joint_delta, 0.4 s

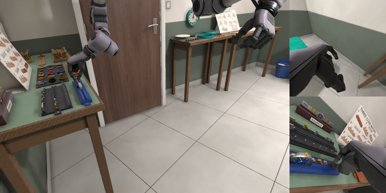R joints -25 8 101 -39 -96 109, 192 -452 904, -13 -20 -97, -24 -94 23, 0, tips 14 39 124, 21 55 125, 5 43 72, -11 40 64, -27 37 58. L joints 33 0 75 42 -83 -2, 608 107 1056, -28 -57 -77, -93 35 7, 32, tips 15 -14 109, 24 -79 111, 5 -43 74, -11 -40 66, -27 -38 59. Torso joints 633. Base. Camera 1064 -370 1197, -85 26 -47, 32 94 -6

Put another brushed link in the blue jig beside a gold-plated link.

R502499492499505504500t501501500i500499500m500500500r500500500l500500500 L500500500501500500501t500500500i500500500m500500500r500500500l500500500 B500500500
